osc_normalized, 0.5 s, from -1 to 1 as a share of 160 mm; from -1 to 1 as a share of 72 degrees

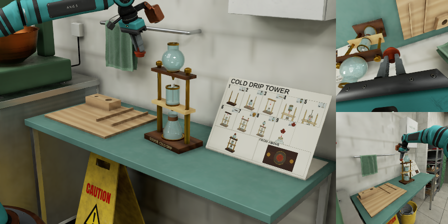R 695 -176 1155, 34 3 -94, -10 100 0, 16. Camera -262 -1679 1466, 56 77 -31, 81 -59 0

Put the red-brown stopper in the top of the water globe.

[0.216, -0.622, 0.373, 0.005, 0.001, -0.017, 1.00]
